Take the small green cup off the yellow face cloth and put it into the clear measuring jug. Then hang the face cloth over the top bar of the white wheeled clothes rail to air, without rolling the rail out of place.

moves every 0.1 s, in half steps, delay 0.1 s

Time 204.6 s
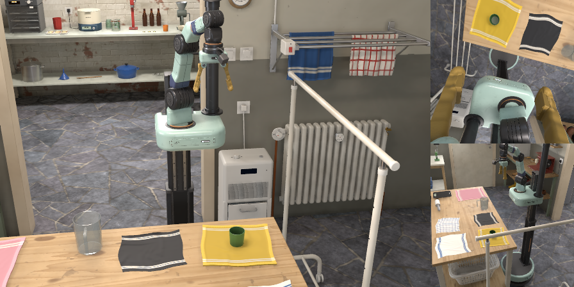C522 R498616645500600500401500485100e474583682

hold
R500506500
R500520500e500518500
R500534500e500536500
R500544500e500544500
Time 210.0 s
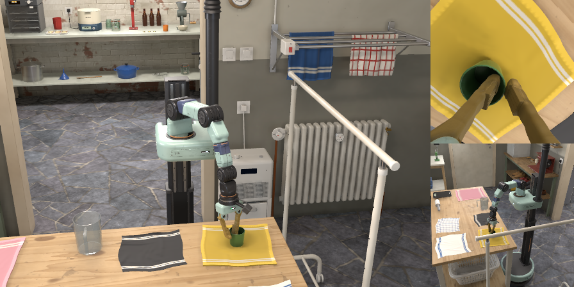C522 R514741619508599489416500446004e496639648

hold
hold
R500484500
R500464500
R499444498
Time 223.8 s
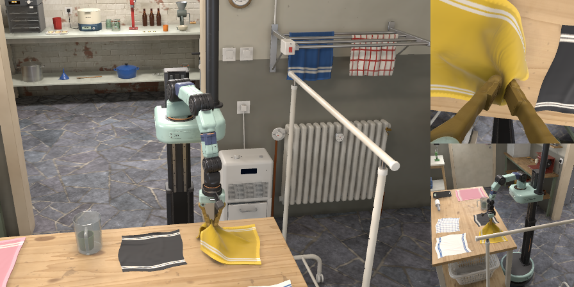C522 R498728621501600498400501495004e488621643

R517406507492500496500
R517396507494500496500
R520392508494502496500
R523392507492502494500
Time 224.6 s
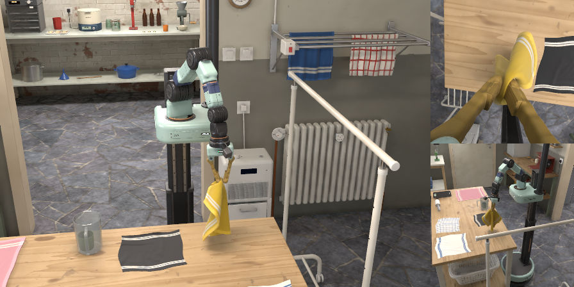C522 R508684624509598484400508496004e485587664

R561406507483502480500
R569412511484500478500
R578418514485500473500
R583422517484500471500
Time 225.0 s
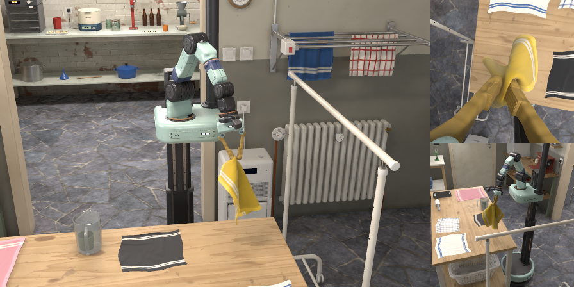C522 R524663626525592471403524495004e482579676

R587424522488500468500
R589426528489498466500
R586428533490498463500
R586428537492498463500
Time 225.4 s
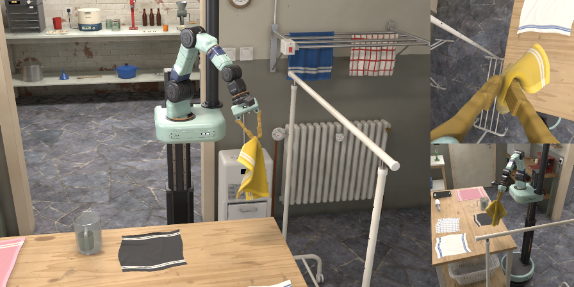C522 R540649631542583463410542492004e480577683

R584428544496496463500
R583428549498494463500
R581428554502492461500
R578428559505492463500
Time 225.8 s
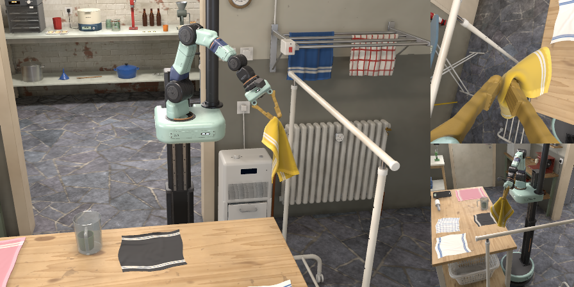C522 R558632642565567463426566488004e478576687

R576430564505492463500
R575430568507490462500
R570430574509490463500
R567432577512488465500
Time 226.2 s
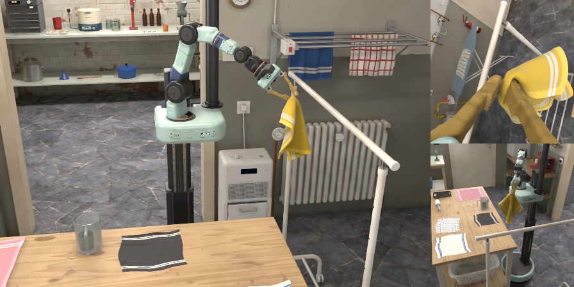C522 R572620653580552469443581488004e479576689

R567434581514486464500
R565436584514486464500
R566440586514484466500
R567446590514482466500
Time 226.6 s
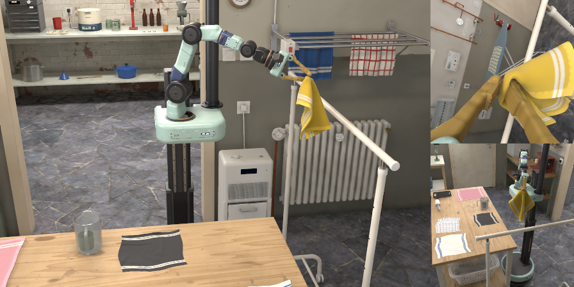C522 R587605671594530482468594493004e482577690

R570454593512480467500
R573462594510480467500
R574474592509480470500
R575482589507480470500
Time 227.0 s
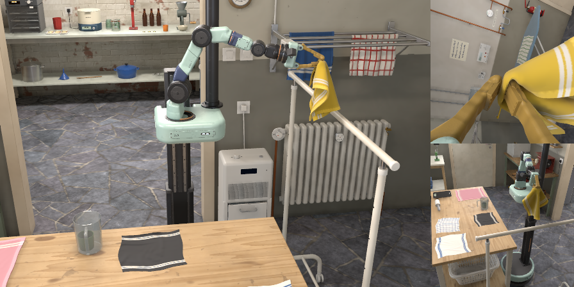C522 R600597687599512495488599498004e493581693

R577492586505482471500
R576500585501484472500
R573506581500484475500
R566512579501484479500
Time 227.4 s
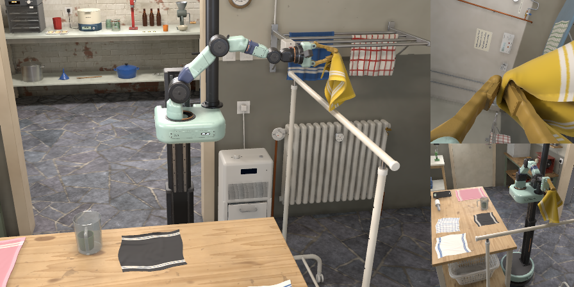C522 R618596707599491508509600500004e509594697

R550536564503488489500
R536564545501492497500
R523584524498496507500
R511592509498498513500
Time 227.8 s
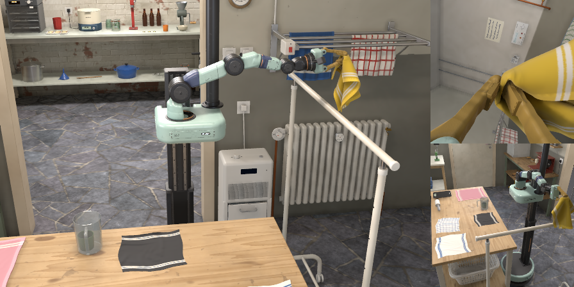C522 R626606717598487514513599502004e518612701

R496582499498498520500
R480564496496500527500
R465536495495500529500
R451512493495500529500
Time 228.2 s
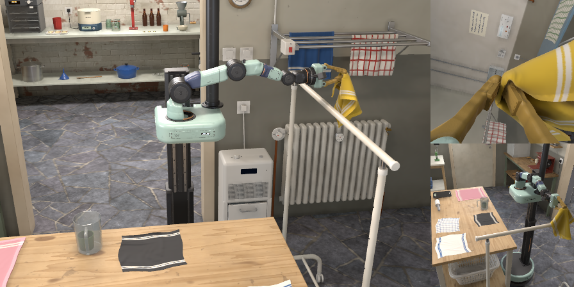C522 R625622717599503515497600500004e516607701

R444498491497500528500
R442494491497500530500
R444494491495500531500
R445494493495500529500
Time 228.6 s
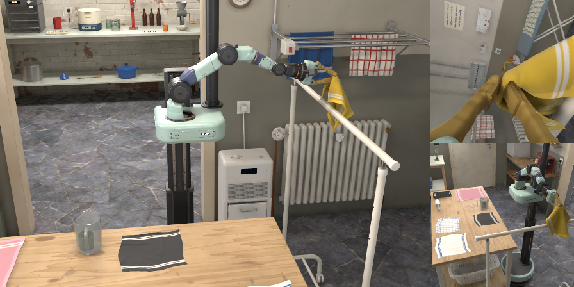C522 R612622715595526514474596496004e507592699

R449506493495500529500
R454524494497500528500
R471546495497500522500
R489564497497500516500
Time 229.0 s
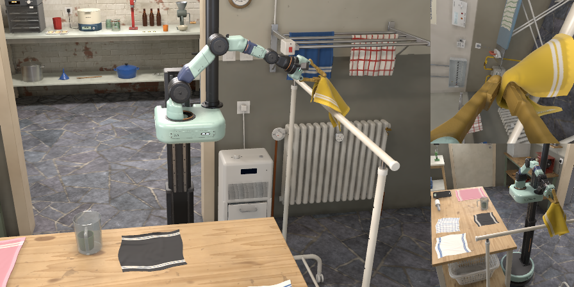C522 R602626714589544513457590493004e502587699

R500572500499500511500
R502572499500500506500
R497570499
R493568498
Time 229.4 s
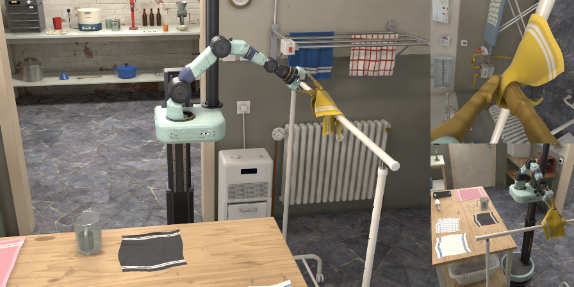C522 R603640714587548513452588493004e506591699

R489566499
R489564499
R489562499500500500500
R489562499499500498500
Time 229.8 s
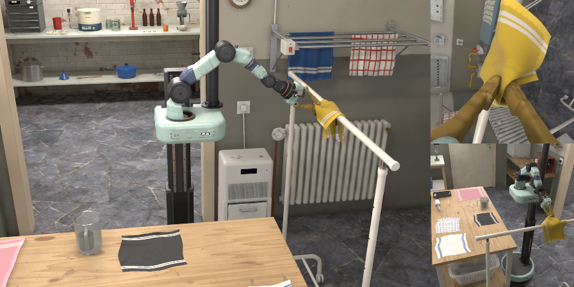C522 R601654714587548513452588493004e510596700

R491554499
R491542499
R493524498500500500500
hold
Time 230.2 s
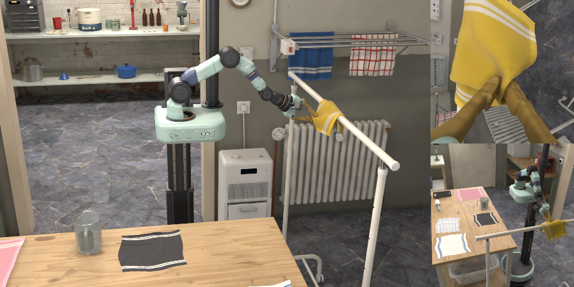C522 R599665714587547513453588493004e513600700

hold
hold
hold
hold
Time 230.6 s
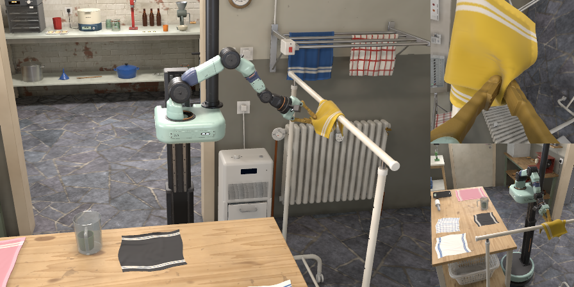C522 R599665713587547513454588493004e513600700

hold
hold
hold
hold
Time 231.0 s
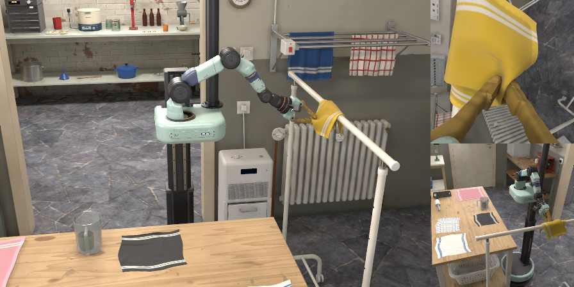C522 R599665713587547513454588493004e513600700

hold
hold
hold
hold
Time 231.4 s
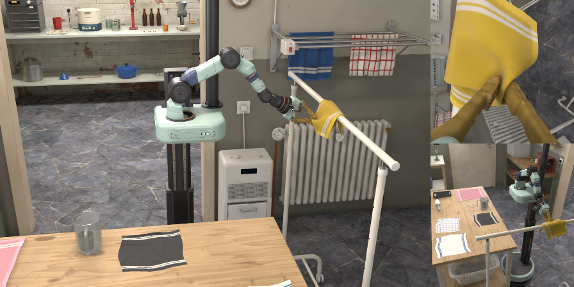C522 R599665713587547513454588493004e513600700

hold
hold
hold
hold
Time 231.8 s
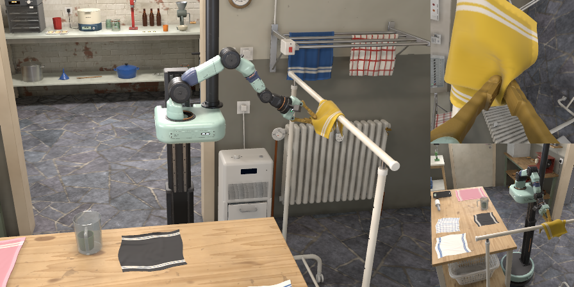C522 R599665713587547513454588493004e513600700

hold
R500500500500500500520
hold
hold
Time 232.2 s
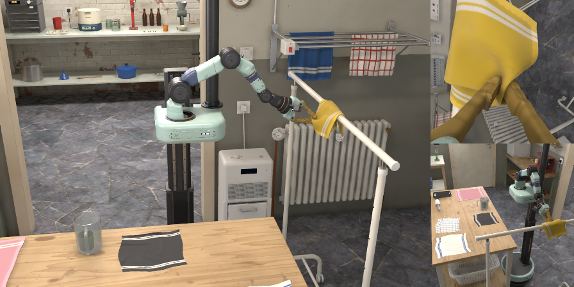C522 R599665713587547513454588493004e513600700

hold
hold
hold
R497500499500500500518
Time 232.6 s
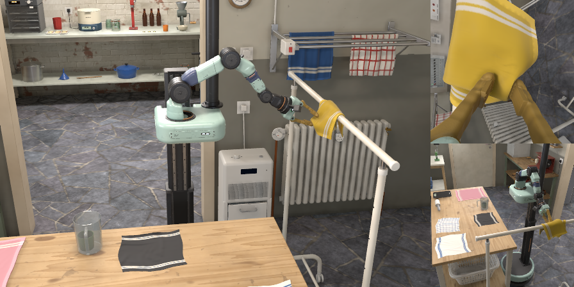C522 R599665713587547513454588493024e513600700

R491498499
R478498497501500502509
R460498494500500506500
R445496493499500509506
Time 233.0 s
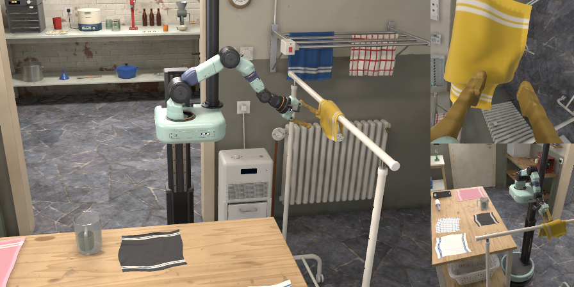C522 R596665713587548513452588493047e511597700

R432496491499500509500
R423496489499500511505
R425496489497500511500
R434496490497500509500
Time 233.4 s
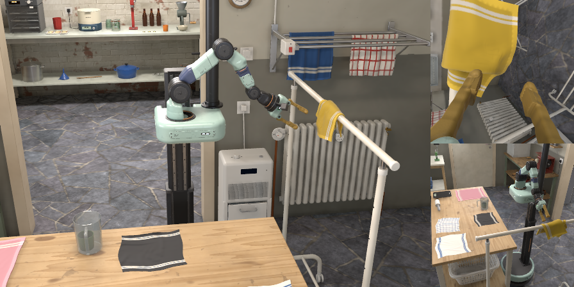C522 R581664711583554513446584492058e503589699

R447498492499500509500
R460500494500500506500
R475500495
hold
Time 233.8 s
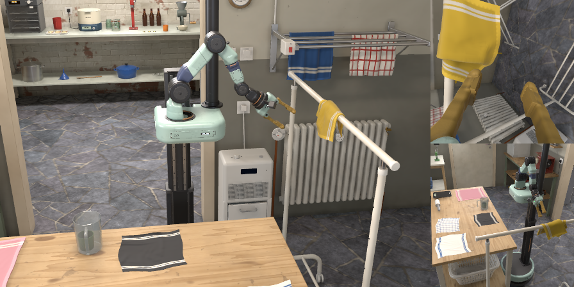C522 R571664709580558512442581491058e499585698

hold
hold
hold
hold
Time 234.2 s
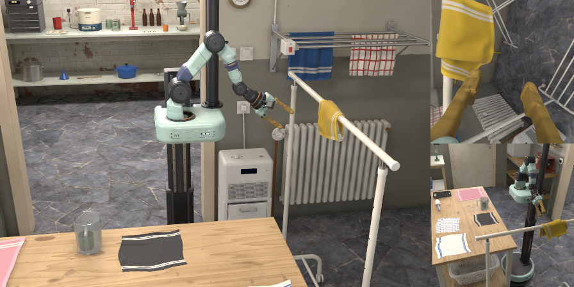C522 R570664709580558512442581491058e498585698

hold
hold
hold
hold
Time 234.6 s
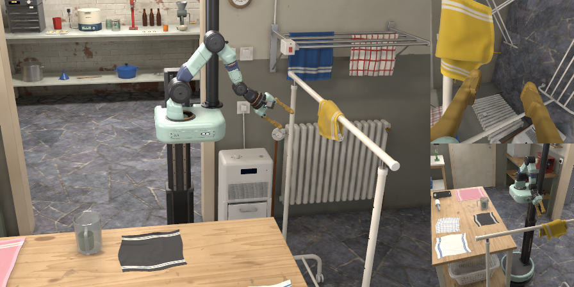C522 R570664709580558512442581491058e498585698

hold
hold
hold
hold
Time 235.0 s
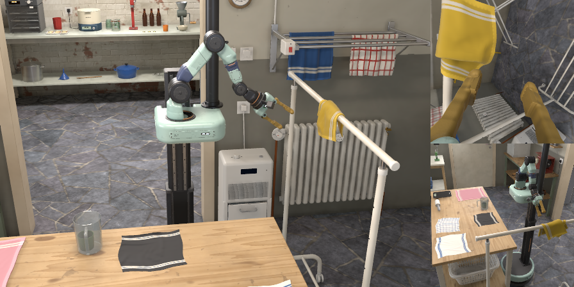C522 R570664709580558512442581491058e498585698

hold
hold
hold
hold
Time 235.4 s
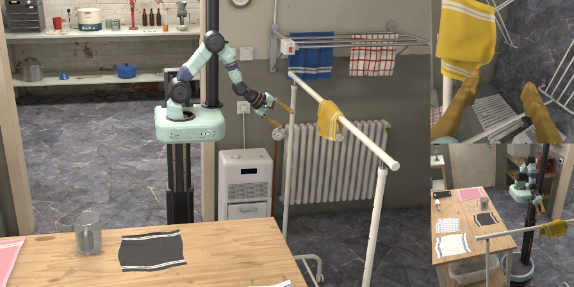C522 R570664709580558512442581491058e498585698

done
